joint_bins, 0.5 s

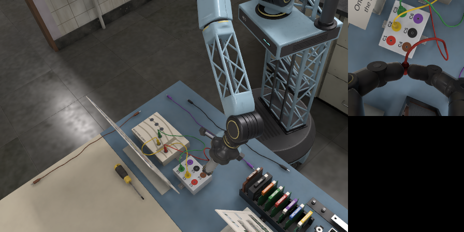R joints -25 58 44 86 113 -70 55, 610 527 159, 30 -27 -92, -78 -62 -8, 4, tips 0 -15 159, 30 99 175, 0 12 160, -30 99 175. Torso joints 577. Base. Camera 817 1086 1157, -12 -63 -77, -93 34 -13

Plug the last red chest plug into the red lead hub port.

86 152 95 74 100 79 109 0 128 128 128 128 128 128 128 128 129 128 128 128 128 128 128 128
